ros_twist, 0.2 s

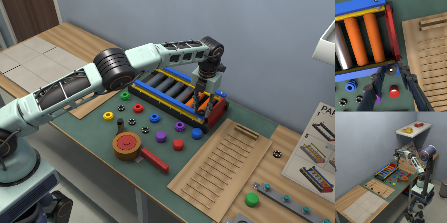R 650 -284 120, 0 0 -100, 7 -100 0, 40. Base. Camera -102 -668 924, 57 42 -70, 61 -79 2

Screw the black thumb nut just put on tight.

twist: {linear: {x: 0.002, y: 0.001, z: 0.003}, angular: {x: 0.00, y: 0.00, z: 2.15}}
gripper: {position: 0.040}
cmd_vel: {linear: {x: 0.000, y: 0.000}, angular: {z: 0.00}}
